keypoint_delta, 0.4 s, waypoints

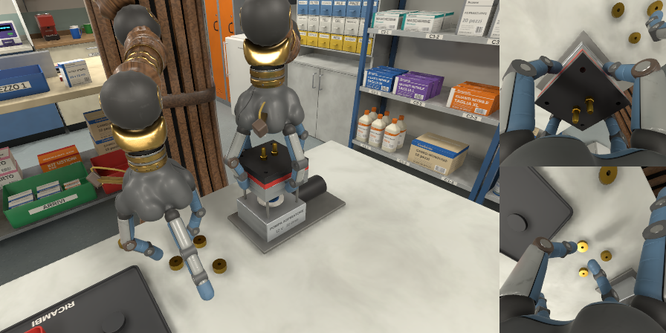R -171 415 408, 0 100 0, 81 0 58, 36, tips 0 -27 179, 143 0 160, 0 28 179, -146 0 158. L 23 332 523, 0 100 0, -81 0 -58, 104, tips 0 62 178, 63 1 179, 0 -61 179, -60 0 178. Camera 472, -3 52 85, 100 5 0

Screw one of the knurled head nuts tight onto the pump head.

R501537499497499498504499504t500500500i503500497m500500500r500500500 L500520501512499508489499491t500483496i472500493m503526493r524500494
